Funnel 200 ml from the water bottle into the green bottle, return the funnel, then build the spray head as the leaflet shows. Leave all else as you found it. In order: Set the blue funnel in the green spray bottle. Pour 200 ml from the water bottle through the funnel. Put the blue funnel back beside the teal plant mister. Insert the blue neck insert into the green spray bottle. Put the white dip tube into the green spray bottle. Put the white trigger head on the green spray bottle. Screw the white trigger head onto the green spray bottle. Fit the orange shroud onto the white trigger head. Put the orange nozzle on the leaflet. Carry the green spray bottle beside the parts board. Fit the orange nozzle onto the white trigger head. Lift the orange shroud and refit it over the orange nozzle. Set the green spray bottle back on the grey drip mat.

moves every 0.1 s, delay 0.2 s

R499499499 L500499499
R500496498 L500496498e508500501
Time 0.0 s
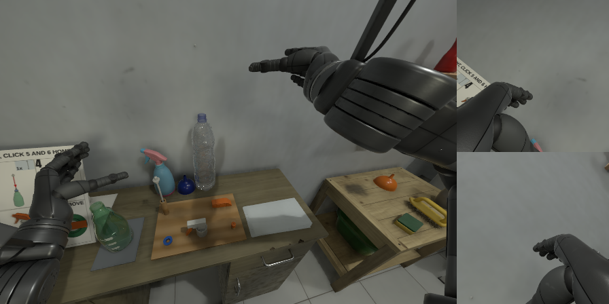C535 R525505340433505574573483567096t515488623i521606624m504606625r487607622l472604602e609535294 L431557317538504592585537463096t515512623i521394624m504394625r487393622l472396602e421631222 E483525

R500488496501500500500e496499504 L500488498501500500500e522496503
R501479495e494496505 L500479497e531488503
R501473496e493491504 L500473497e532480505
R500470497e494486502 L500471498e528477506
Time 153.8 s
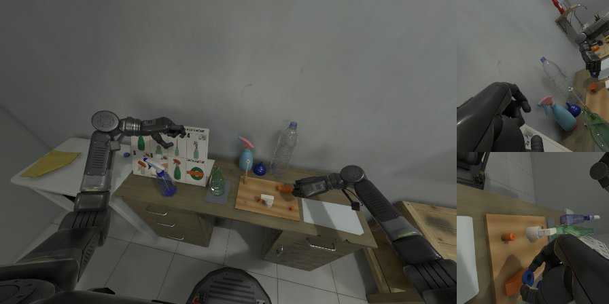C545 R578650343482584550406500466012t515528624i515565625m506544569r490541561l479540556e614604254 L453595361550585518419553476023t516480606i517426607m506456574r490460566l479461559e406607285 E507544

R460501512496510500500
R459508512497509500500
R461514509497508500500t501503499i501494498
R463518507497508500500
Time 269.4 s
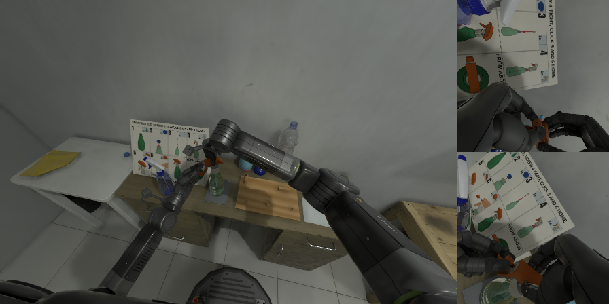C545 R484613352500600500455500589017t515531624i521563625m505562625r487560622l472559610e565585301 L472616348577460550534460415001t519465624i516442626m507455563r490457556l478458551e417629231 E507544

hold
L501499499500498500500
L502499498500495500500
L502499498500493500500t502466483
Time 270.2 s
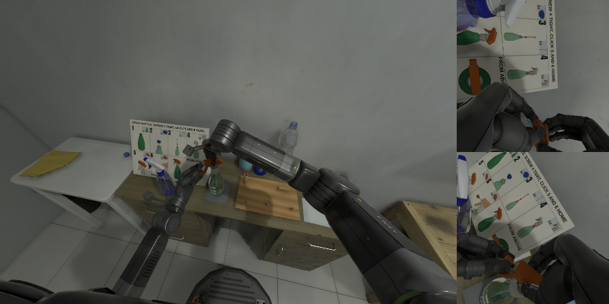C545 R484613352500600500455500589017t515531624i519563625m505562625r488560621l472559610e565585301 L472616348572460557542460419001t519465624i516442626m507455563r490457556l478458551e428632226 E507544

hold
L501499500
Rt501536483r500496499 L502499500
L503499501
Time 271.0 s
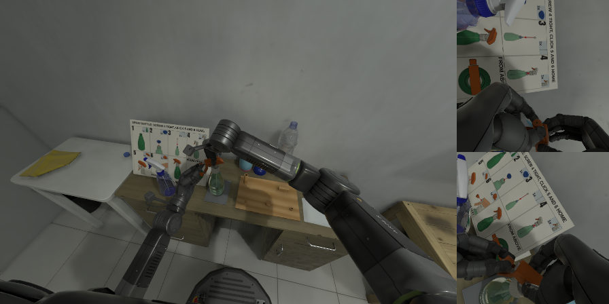C545 R484613352501600500455500589017t514531624i519563625m504562625r487560622l472559610e565585301 L473616348572460557542460419001t519465624i516442626m507455563r490457556l478458551e429632226 E507544

L506499501
L506499501
R501499500500500500500 L501499500
L500499500500500500500
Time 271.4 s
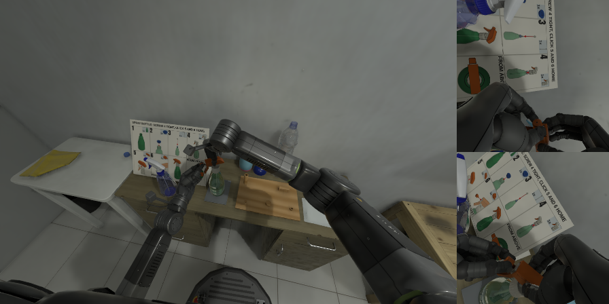C545 R484613353501600500456500590017t513531624i519563625m504562625r487561622l472559610e566585301 L474616348572460557542460419001t520464624i516442626m507455563r490457556l478458551e430632226 E507544

hold
hold
hold
Rt501535483r501494498
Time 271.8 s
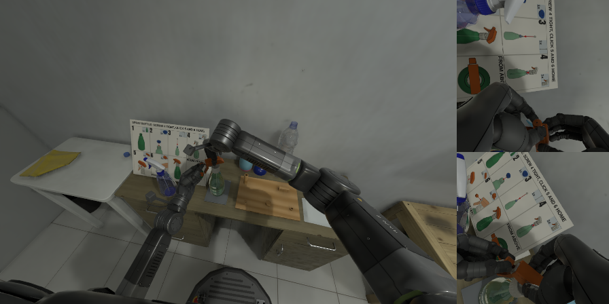C545 R484612353501600500456500590017t513531624i519563625m504562625r487561622l472559610e565585301 L474616348572460557542460419001t520465624i516442626m507455563r490457556l478458551e430632226 E507544

L501499499
L501499499500498501500
L502498498500496502500
L502498498500495502500
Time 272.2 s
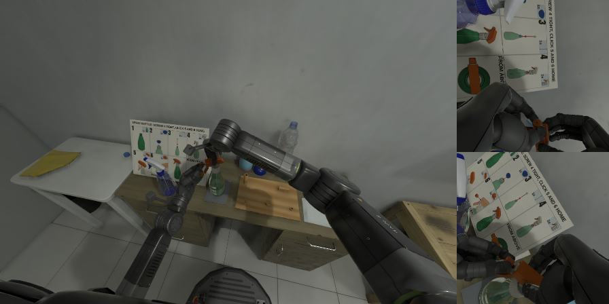C545 R484612353501600500455500590017t513531624i519563625m504562625r487561622l472559610e566585301 L474616348572460557543460419001t520465624i516442626m507455563r490457556l478458551e431632226 E507544

L502498498499495502500
hold
hold
L501499500
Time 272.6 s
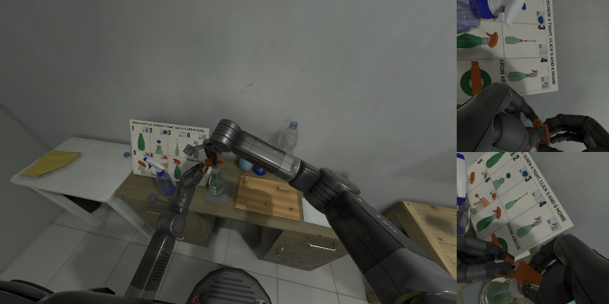C545 R484612353501600500455500590017t513531624i519563625m504562625r487561622l472559610e565585301 L474615348569463562549460422001t520465624i516442626m507455563r490457556l478458551e439633223 E507544

R499500499
L502499500
R499499499 L503499501
R499499499
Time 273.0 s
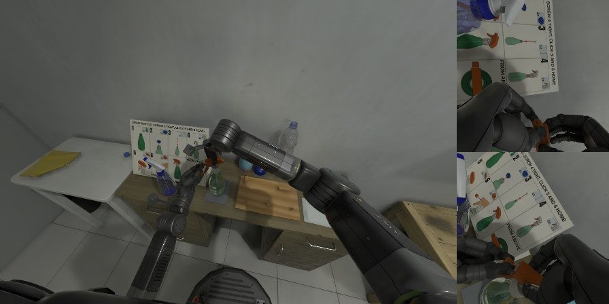C545 R484613353501600500456500590017t513531624i519563625m504562625r487561622l472559609e565585301 L474615348569463562549461422001t520465624i516442626m507455563r490457556l478458551e439633223 E507544

R498499498
L503499500
R497500498 L504499500
R497499498 L504499501
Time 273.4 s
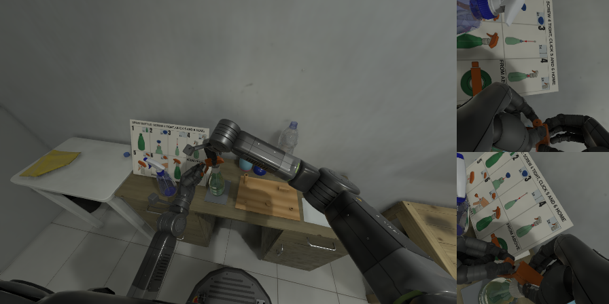C545 R484612353501600500456500590017t513531624i519563625m504562625r487561622l472559610e565585301 L474615348569463562549461422001t520465624i516442626m507455563r490457556l478458551e439633223 E507544

R496499497 L505499501500500500500
hold
R496499497 L505499501
R495499497
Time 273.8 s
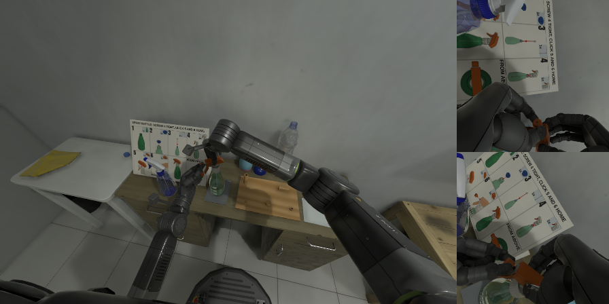C545 R484613353501600501456500590017t511531624i519563625m504562626r487562622l472559610e565585301 L474616348569463562549461422001t521464624i516442626m507455563r490457556l478458551e440633223 E507544

L505498502
R501499500500500500500 L501499500500500500500
R501499499
Rt504536484i501482493
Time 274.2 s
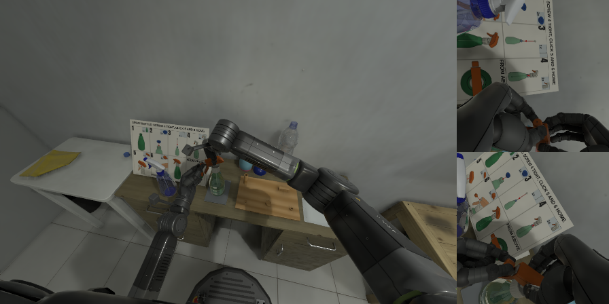C545 R484612353502600501456500590017t511531624i519563625m504562626r487562622l472559610e565585301 L474616348569463562549461422001t521464624i516442626m507455563r490457556l478458551e440633223 E507544

R500499499500499501500
hold
hold
hold
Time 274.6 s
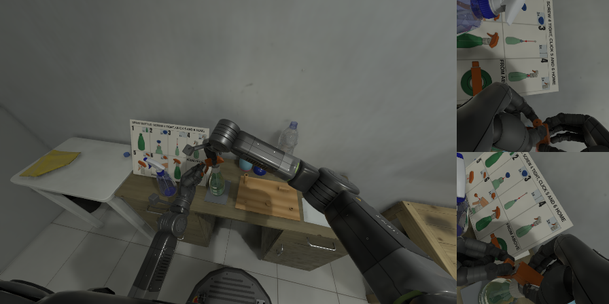C545 R484612353501600501456500590017t512531624i520563625m504562626r487562622l472559610e565585301 L474616348568463563549461422001t521464624i516442626m507455563r490457556l478458551e440633223 E507544

R500500498t506541478i500478491m500487494r501492497 L501498500t501459476i509541474
Rt506543477m500486494 Lt502457475i510542472
Ri500477490 Li510543472
R500499499 Lt501458475i510544471
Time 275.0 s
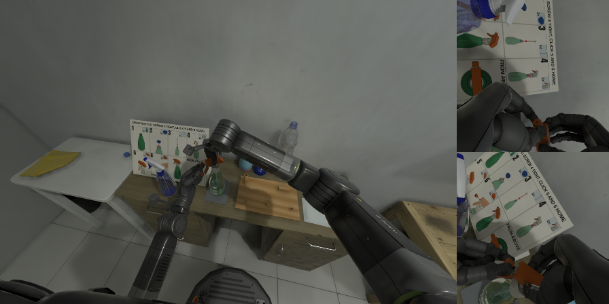C545 R484613353501600501456500590017t512531624i520563625m504562625r487562622l472559610e565585301 L474616348569463563549461422001t521464624i516441626m507455563r490457556l478458551e440633223 E507544

hold
R499499498 L502499501
R498499498 L503499501t501461477i511546470
hold
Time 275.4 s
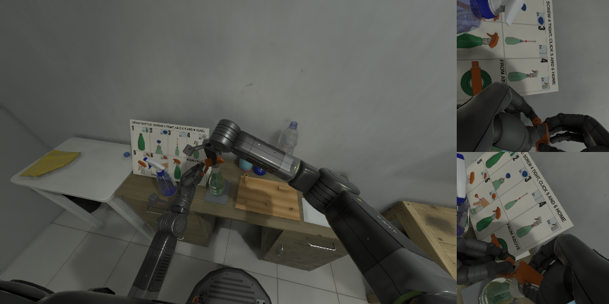C545 R484612353501600501456500590016t513531624i519563625m503562626r487561622l472559610e565585301 L474615348569463562549461422000t521461623i515439626m507455563r490457556l478458551e440633223 E507544

R497499497 L504499501
R496500497
R495500496 L505499502
R495499496 L506499502t499463478i511547469
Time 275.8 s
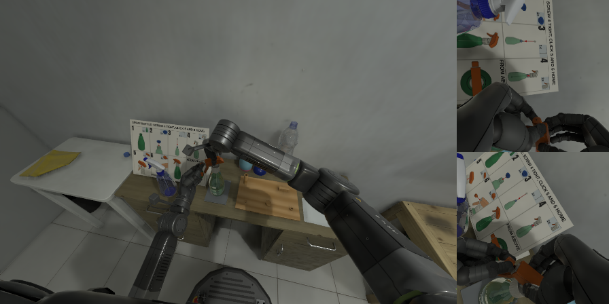C545 R484613353501600501456500590016t513531624i519563625m503562626r487561622l472559610e565585301 L474616348568462563549461422000t522461623i515439626m507455563r490457556l478458551e440633223 E507544

R495499496
R494499496 L507498502
R493499495
R492499495 L508499503t497464479
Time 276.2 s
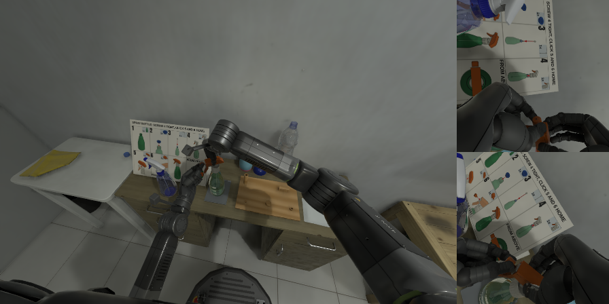C545 R484613353502600501457500590016t512531624i519563625m503562626r487561622l472559609e564585301 L474616348568462563550461423000t523460623i515438626m507455563r490457556l478458551e441633223 E507544

R492499494
R491499494 L509499503t499463477i511547471
R491500493t509543477i501476490
R490499493 L510498503
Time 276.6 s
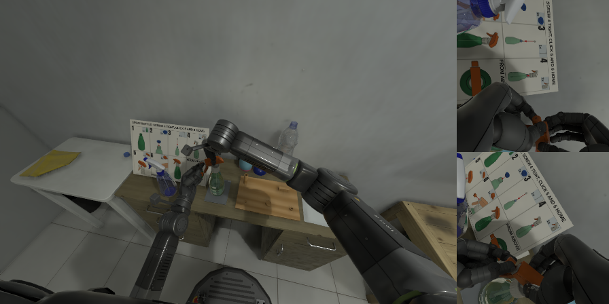C545 R483613353502600501457500590016t512531623i519563625m503562626r487561622l472559610e564585301 L475616348568462563550461423000t524459622i515438626m507455563r490457556l478458551e441633223 E507544

hold
R492499495i505475490r501496499 L509498503t492473483
R492499495 Lt491477486i511551470
R491499494r500495498 L510499502t492475484
